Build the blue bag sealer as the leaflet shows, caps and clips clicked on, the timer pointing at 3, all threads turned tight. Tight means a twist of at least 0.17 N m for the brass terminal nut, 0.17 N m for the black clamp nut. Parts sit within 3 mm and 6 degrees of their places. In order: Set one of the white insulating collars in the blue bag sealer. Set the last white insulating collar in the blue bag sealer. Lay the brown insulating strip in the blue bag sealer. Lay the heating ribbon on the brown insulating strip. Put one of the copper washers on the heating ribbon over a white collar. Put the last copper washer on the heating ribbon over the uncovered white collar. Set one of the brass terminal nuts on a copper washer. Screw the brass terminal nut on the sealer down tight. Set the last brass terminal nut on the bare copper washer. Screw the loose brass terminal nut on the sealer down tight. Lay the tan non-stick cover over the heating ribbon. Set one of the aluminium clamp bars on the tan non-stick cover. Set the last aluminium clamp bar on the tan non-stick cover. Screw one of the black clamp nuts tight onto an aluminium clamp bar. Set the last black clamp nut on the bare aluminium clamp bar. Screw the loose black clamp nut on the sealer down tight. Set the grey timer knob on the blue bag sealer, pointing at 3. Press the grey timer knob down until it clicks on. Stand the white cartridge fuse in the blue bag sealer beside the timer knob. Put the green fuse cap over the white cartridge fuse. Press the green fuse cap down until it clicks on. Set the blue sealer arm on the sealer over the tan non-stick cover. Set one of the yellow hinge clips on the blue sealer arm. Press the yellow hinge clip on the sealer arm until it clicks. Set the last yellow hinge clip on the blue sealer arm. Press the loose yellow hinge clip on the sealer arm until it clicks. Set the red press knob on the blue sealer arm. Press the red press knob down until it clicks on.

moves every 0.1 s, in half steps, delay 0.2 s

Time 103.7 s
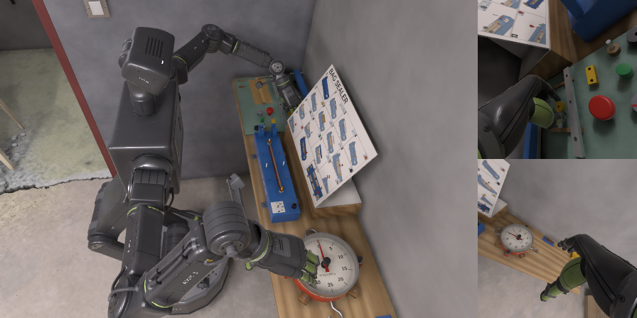C552 R525668311500600500600500506096t515488623i521606624m504606625r487607622l472604602e455677295 L564770526523597511452501588011t515471624i516434625m506456574r490460566l479461560e475696552

Lt501493498i501508498m500500498r500500498l500500499
Lt502486496i502514496m500500497r500500497l501500497
Lt502484495i502516495m500500497
Lt502484495i503516495m500500497r500500497
Lm500500497r500500497l501500498
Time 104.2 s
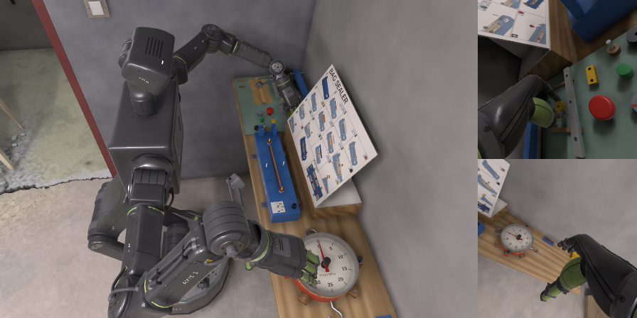C552 R525668311500600500600500506096t515488623i521606624m504606625r487607622l472604602e455677295 L564770526523597511452501588008t515469624i515436625m506456572r490460565l479461558e475696552

Lm500500497l500500498
Lm500500497r499500497l500500498
Li501516495m500500497l500500498
L498488500m500500497r500500497l500499498
L496476500
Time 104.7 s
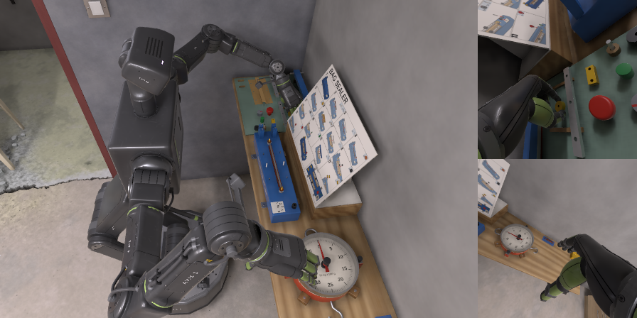C552 R525668311500600500600500506096t515488623i521606624m504606625r487607622l472604602e455677295 L564770526523597511452501588007t515469624i517436625m506456567r490460560l479461555e475696552

L492462494500494500500m500500497r500499498l500499498
L485454483500486500500
L474454471500476500500
L462456460500470500500m500499499r500499499l500499499e465458512
L459458452500466500500e463462512
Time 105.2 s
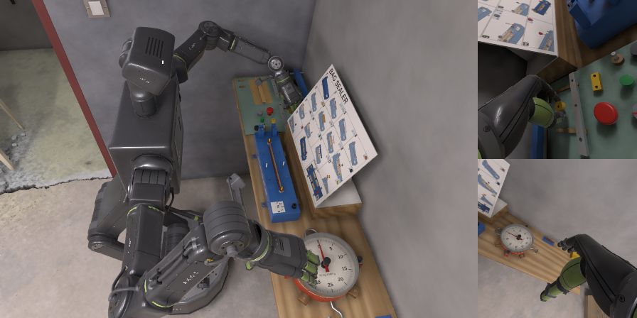C552 R525668311500600500600500506096t515488623i521606624m504606625r487607622l472604602e455677295 L562763525522597513448501585007t515469624i515436625m506456563r490459557l478459552e471693553

L459458450498462500500e467482510
L459458450498460500500r499499499e473494509
L459456452500462500500
L461456452500462500500
L463460450498460500500
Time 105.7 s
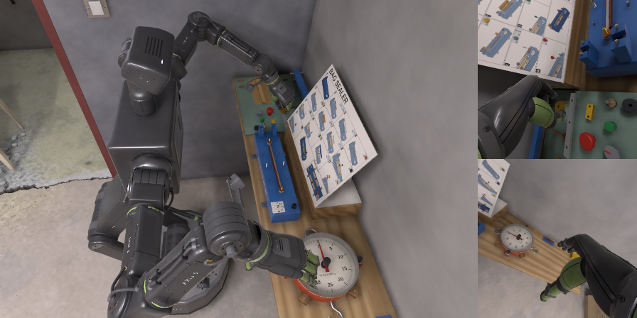C552 R525668311500600500600500506096t515488623i521606624m504606625r487607622l472604602e455677294 L551752512517597518424501565008t515469624i515436625m506455562r490458556l478459551e462686557

L467466446498460500500
L471470442500462498500
L475476439500462498500
L480484435500462500500e578466458
L486490431500462502500e591462443
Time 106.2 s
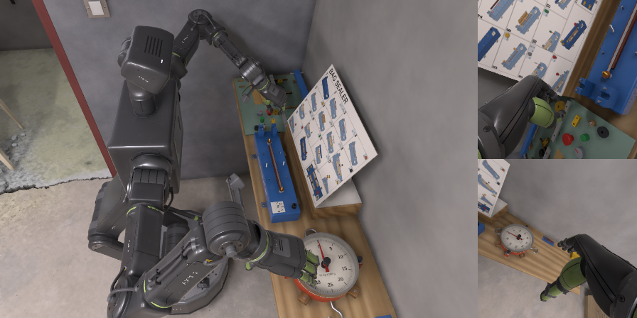C552 R525668311500600500600500506096t515488623i521606624m504606625r487607622l472604602e455677294 L541742498511597523406502534008t515469624i515436625m506455562r490458556l478458551e467683555

L488494429498462500500e594466431
L488498429498464500500
L490502433500466500500
L493516452500474500500
L494530472500484500500
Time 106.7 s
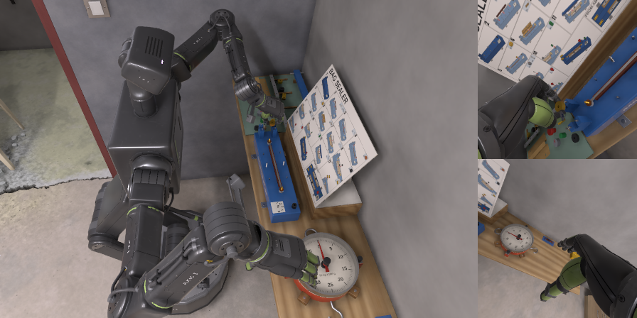C552 R525668311500600500600500506096t515488623i521606624m504606625r487607622l472604602e455677294 L537740477501597525400502496008t515469624i515436625m506455562r489458556l478458551e494674534

L495536490
L496532500
L498518504
hold
hold
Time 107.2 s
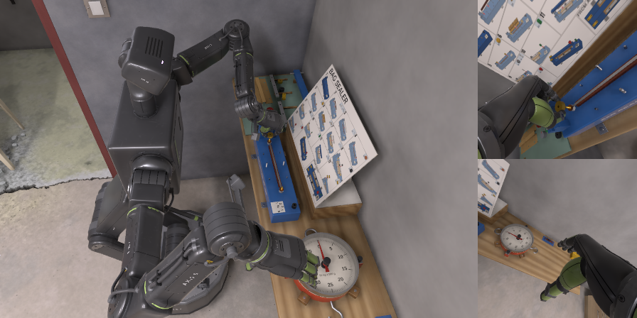C552 R525668311500600500600500506096t515488623i521606624m504606625r487607622l472604602e455677294 L536747471498597525401502486008t515469624i515436625m506455562r489458556l478458551e501678529

hold
L498502502
L498506504
L498506504
L498506502
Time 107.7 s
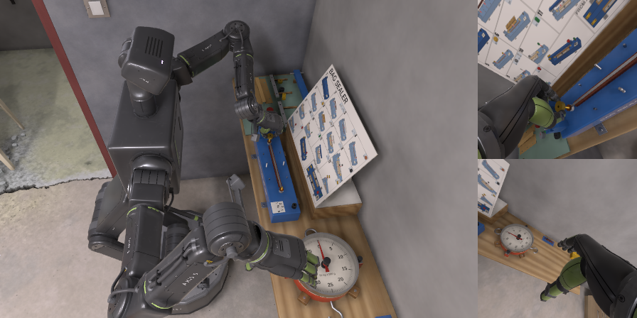C552 R525668311500600500600500506096t515488623i521606624m504606625r487607622l472604602e455677294 L536749471498597525401502486008t515469624i515436625m506455562r489458556l478458551e501679529

L498510502
L498512502
L498512502e504500494
L498508502
L498502502
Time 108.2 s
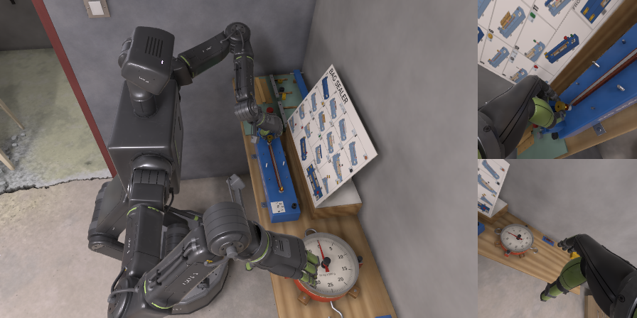C552 R525668311500600500600500506096t515488623i521606624m504606625r487607622l472604602e455677294 L536751471498597525401502486008t515469624i515436625m506455562r489458556l478458551e501680528

L498500502
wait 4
L498500502
hold
hold
Lt500492498i501508498
Lt500501500i500501500
Lt500502500i500498500
Lt500503500i500497500
hold
Li500499500
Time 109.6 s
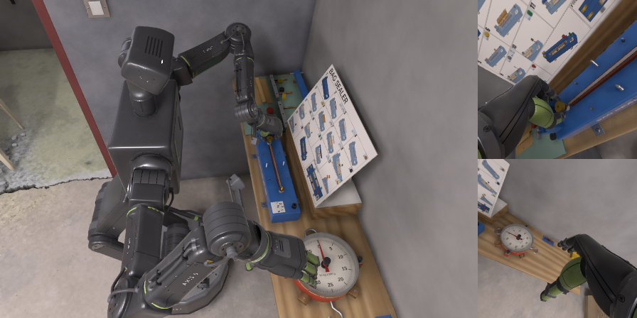C552 R525668311500600500600500506096t515488623i521606624m504606625r487607622l472604602e455677294 L536753471498597525401502486011t515471624i515434625m506455562r489458556l478458551e502680528

Lm500501504r500500503l500501501
Lt500501500m500501506r500501504l501502505
L498498502m500500506r500502507l500501504
Lm500500503l500501503
Lm500500502r500500504l500500502
L498498504492500496500m500500502r500500502
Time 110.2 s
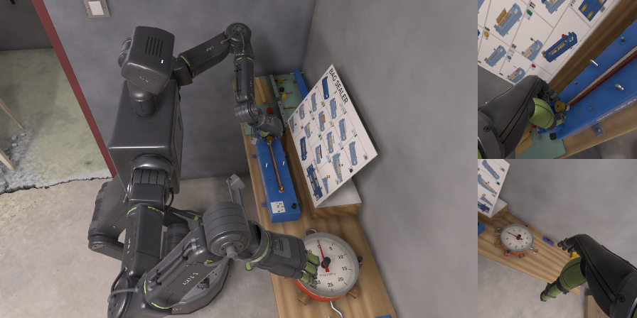C552 R525668311500600500600500506096t515488623i521606624m504606625r487607622l472604602e455677294 L536753472498597525401502486013t515473624i515433625m506456568r490459561l478460555e502680528

L496496508479500487500m500500502r500500502l501500502
L487496515477500485500m500500502r500500502
L473496527486500491500t500501500m500500502l501500502
L476498505m500500502
L492498456m500500502
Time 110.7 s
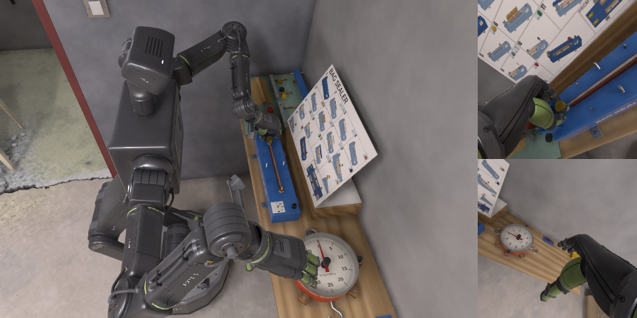C552 R525668311500600500600500506096t515488623i521606624m504606625r487607622l472604602e455677294 L534753473506599513401508485014t515473624i515431626m507456571r490459565l478460558e494683537

L519498441m500500502l500501501e549496445
L542500464i502510499e528494465
L539498514i501505499e494496506
L511496563i500501500e455498552
L478498569
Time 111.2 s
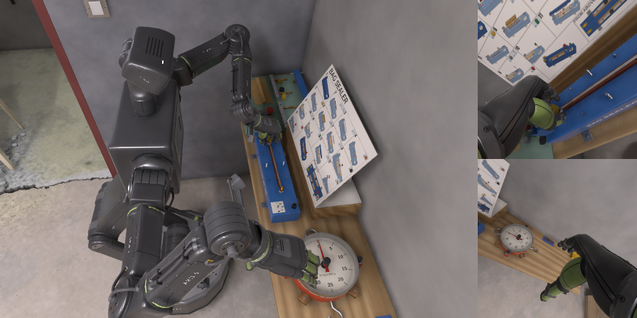C552 R525668311500600500600500506096t515488623i521606624m504606625r487607622l472604602e455677295 L537753467506599512401508485014t514474624i515432626m507457573r490459566l478461559e501683530

L452500541t493497500
L459500488t494494500i500499500
L487500439t499498500e555496441
L520498433
L542500460i502508499
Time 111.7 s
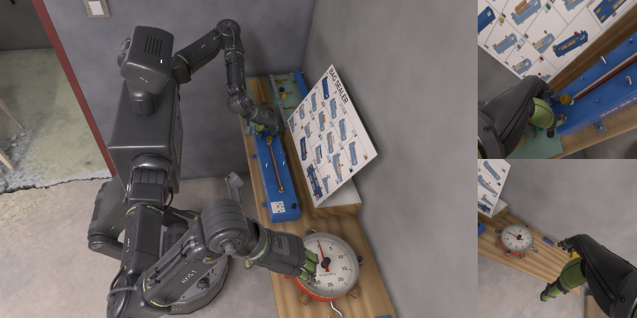C552 R525667312501600500600499506096t515488623i521606624m504606625r487607622l472604602e455676295 L532753475507599512402508485015t515474624i515432626m507456574r490459566l478461559e494683538

L537498516
L508496565i500501500
L478498569
L454500542e468500530
L460502490t493495499e511496489
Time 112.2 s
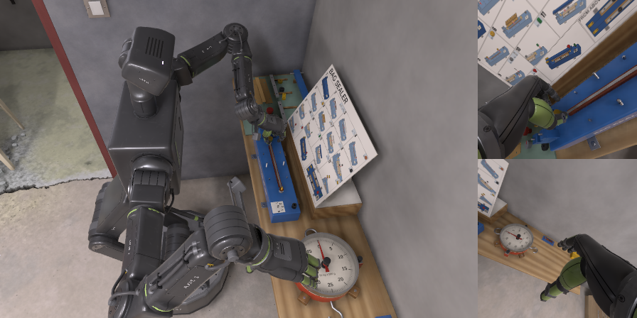C552 R525668310500600501600500506096t515488623i521606624m504606625r487607622l472604602e455677294 L538752473506599512401508485019t523479625i516432625m507456574r490459566l478461559e494683538

L485500439t499499500e553498445
L518498433e555498439
L542498462i502508499e528498465
L537498516
L508496565i500501500
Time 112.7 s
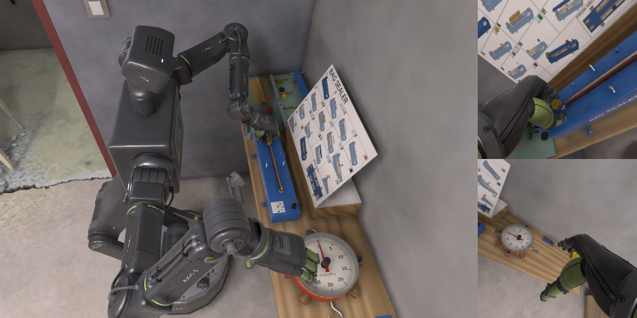C552 R525667312500600500600500506096t515488623i521606624m504606625r487607622l472604602e455677295 L534753468506599512401508485016t514474624i515429626m507456574r490459566l478461559e500683531

L476498569
L454500540
L461500488t494494499e513496487
L487500439t499498500
L520498433
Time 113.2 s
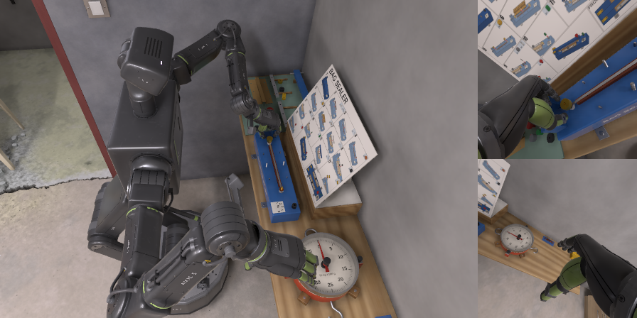C552 R525667312501600500600499506096t515488623i521606624m504606625r487607622l472604602e455676295 L533753476506599512401508485015t515475625i515432626m507456574r490459566l478461559e494683537

L540500462t501501500i502508499
L537498516i500504499
L508498565i500501500e455496550
L478498569
L454500540t492497499
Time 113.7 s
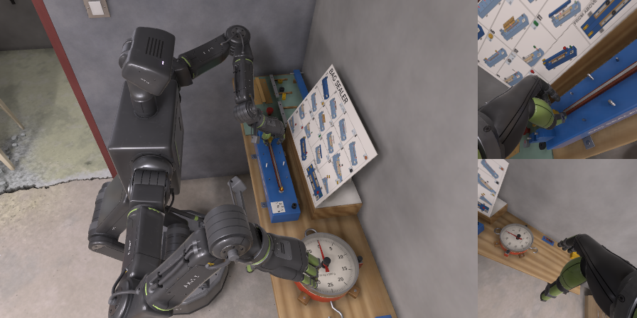C552 R525668310500600501600500506096t515488623i521606624m504606625r487607622l472604602e455677294 L540753469506599512401508485015t517475625i515433625m507456574r490459566l478461559e497683535

L459500488t493494499
L485498439t499498500
L518498435e553496441
L542500462e528492467
L537498516i500504499
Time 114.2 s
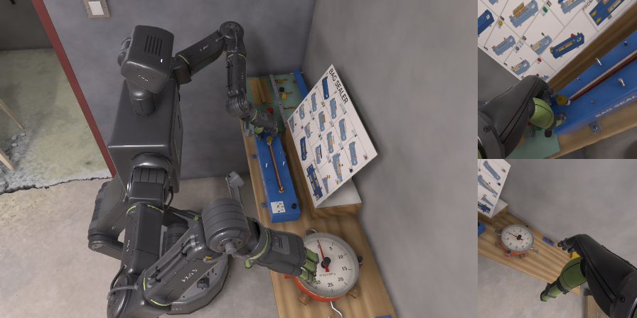C552 R525667312500600500600500506096t515488623i521606624m504606625r487607622l472604602e455677295 L533753469507599512401508485017t514474624i514426627m507456574r490459566l478461559e500684531

L508496565
L478498569i499500500
L454500540i500499500
L461502488t493494499e513498489
L485500439t498499500e553494445
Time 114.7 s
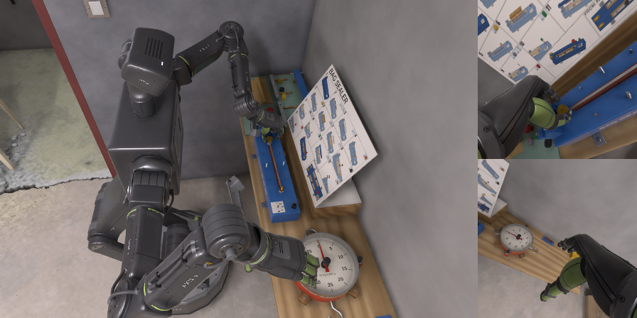C552 R525668311501600500600499506096t515488623i521606624m504606625r487607622l472604602e455677294 L537753475506599512401508485018t520479625i515433625m507456574r490459566l478461559e494684538

L518498433t500500499e555496439
L540500462t501501500i501508499e528502467
L542496496t501500500e507498490
L520498507
hold
